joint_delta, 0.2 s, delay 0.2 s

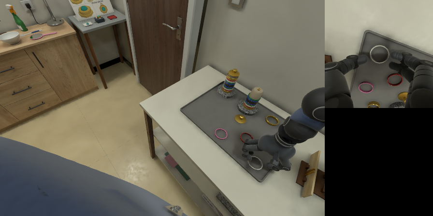R joints 103 29 -120 125 -64 -5 87, 576 -104 41, 0 0 -100, -8 100 0, 54, tips 0 -39 164, 15 38 165, -15 38 165. Torso joints 693. Camera 116 45 704, 49 41 -77, 64 -77 -1

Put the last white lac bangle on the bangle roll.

R486498496492504488493501t500499500i500500500m500500500
